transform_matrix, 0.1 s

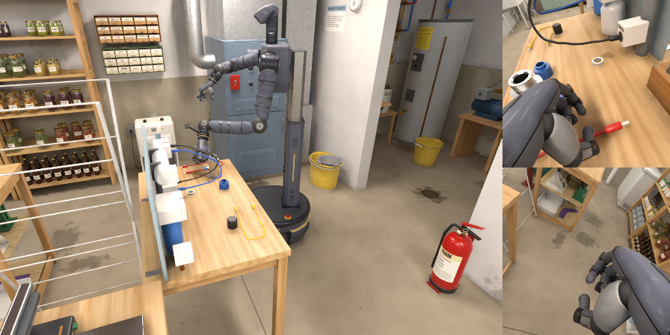R 469 4 271, -3 14 -99, 97 23 0, 8, tips 18 30 106, 18 64 108, 6 43 74, -10 41 66, -21 40 60. L 469 465 54, 38 25 -89, 46 -89 -6, 8, tips 18 -30 106, 18 -64 107, 7 -44 74, -10 -40 66, -22 -39 59. Base. Camera 119 1928 766, 3 -89 -45, -100 -3 -1
right matrix: -0.224 0.974 -0.034 0.469 0.965 0.226 0.135 0.004 0.139 -0.003 -0.990 0.271; gripper: 0.008; thumb: 0.018 0.030 0.106; index: 0.018 0.064 0.108; middle: 0.006 0.043 0.074; ring: -0.010 0.041 0.066; little: -0.021 0.040 0.060
left matrix: 0.804 0.459 0.378 0.469 0.387 -0.886 0.254 0.465 0.451 -0.058 -0.891 0.054; gripper: 0.008; thumb: 0.018 -0.030 0.106; index: 0.018 -0.064 0.107; middle: 0.007 -0.044 0.074; ring: -0.010 -0.040 0.066; little: -0.022 -0.039 0.059
base: 0.000 0.000 0.000

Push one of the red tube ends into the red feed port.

right matrix: -0.224 0.974 -0.035 0.469 0.965 0.226 0.135 0.005 0.139 -0.003 -0.990 0.272; index: 0.018 0.063 0.108; middle: 0.007 0.043 0.074; ring: -0.010 0.041 0.065
left matrix: 0.804 0.459 0.378 0.481 0.387 -0.886 0.254 0.470 0.451 -0.058 -0.890 0.033; gripper: 0.009; index: 0.017 -0.064 0.107; ring: -0.010 -0.040 0.065; little: -0.021 -0.039 0.060
